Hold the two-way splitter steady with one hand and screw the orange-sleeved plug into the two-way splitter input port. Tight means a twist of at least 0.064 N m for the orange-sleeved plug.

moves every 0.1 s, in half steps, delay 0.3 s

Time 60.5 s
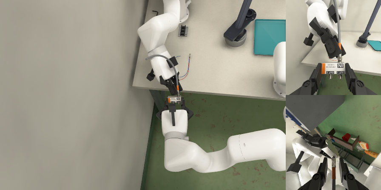C566 R484762354536548420548564560029e487669476 L481768344501527596600500499054e578716306

R482480503500472530500 Le480466525
Le467452542
Le463450548
Le461458549
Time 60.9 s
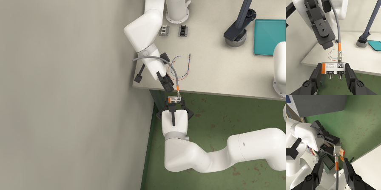C566 R477755356541566437492572569053e489669479 L481768344501527596600500499054e578715307

L500500500e460464551
Le460470551
Le460476551
Le461482549
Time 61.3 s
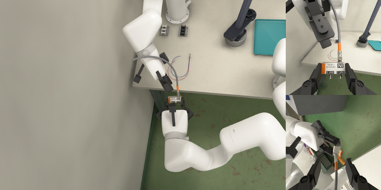C566 R477755356541566437490572569059e489669479 L481768344501527596600500499054e571706315

R494488498501490512500 L503498508498500500500e473478546
R484462493502466536500 L517498523496496500500e499462540
R477434488500446556500 L531500544494492500500e525440542
R479422485502436566500 L548502563490488499500
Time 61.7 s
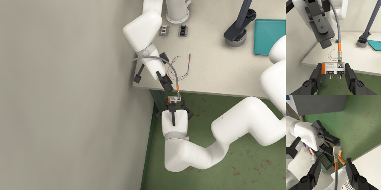C566 R477755356541566438489572569059e489669479 L481768344501528596600500499054e564701325

R485420485502436566500 L557502580486486499500
R493414482502436566500 L566502589484484499500
R495412484502438564500 L570506593484484497500
R505410484502438566500 L574510595484484497500
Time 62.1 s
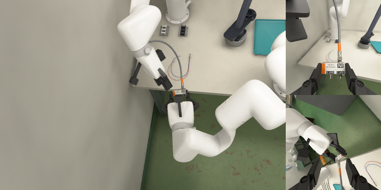C566 R473743354533581451441558556059e489669479 L488768354495532595600500505054e567691334

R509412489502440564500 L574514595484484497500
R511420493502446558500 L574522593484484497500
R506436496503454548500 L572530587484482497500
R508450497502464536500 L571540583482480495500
